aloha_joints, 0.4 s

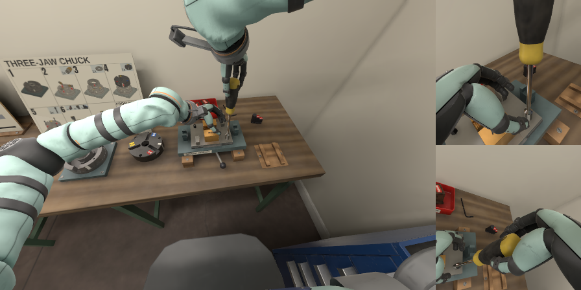R joints 144 45 -110 104 131 -100 146, 487 -79 278, -1 0 -100, 78 -62 0, 27, tips 13 18 104, 20 58 105, 5 58 105. L joints 73 42 -56 110 74 -63 96, 494 -53 139, -18 -59 -79, -96 29 0, 45, tips 12 -10 104, 20 -68 105, 5 -69 105. Torso joints 217. Base. Camera 155 -7 491, 59 -7 -80, -9 -100 2
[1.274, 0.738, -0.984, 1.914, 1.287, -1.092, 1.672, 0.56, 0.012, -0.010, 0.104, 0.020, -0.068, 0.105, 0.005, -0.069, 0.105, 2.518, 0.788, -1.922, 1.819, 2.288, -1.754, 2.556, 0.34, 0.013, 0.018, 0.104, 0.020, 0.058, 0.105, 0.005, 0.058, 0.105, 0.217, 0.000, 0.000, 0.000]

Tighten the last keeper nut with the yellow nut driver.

[1.283, 0.758, -0.975, 1.921, 1.314, -1.094, 1.663, 0.56, 0.012, -0.010, 0.104, 0.020, -0.068, 0.105, 0.005, -0.068, 0.105, 2.536, 0.794, -1.918, 1.798, 2.315, -1.773, 2.536, 0.13, 0.014, 0.040, 0.098, 0.019, 0.045, 0.102, 0.005, 0.047, 0.101, 0.217, 0.000, 0.000, 0.000]
